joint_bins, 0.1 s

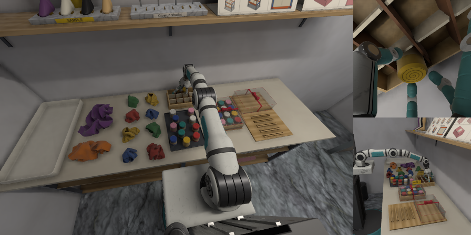R joints 3 78 33 2 53 -4, 876 -37 70, 28 1 -96, 96 0 28, 58, tips 0 -37 146, 111 -36 130, 22 30 147, -22 30 147, -111 -36 131. Torso joints 737. Base. Camera 17 175 854, 58 -9 -81, -16 -99 0

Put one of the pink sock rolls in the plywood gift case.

128 126 131 128 127 128 95 128 128 128 128 128 128 128 128 128 128 128 128 128 128 128 128 128 128 128
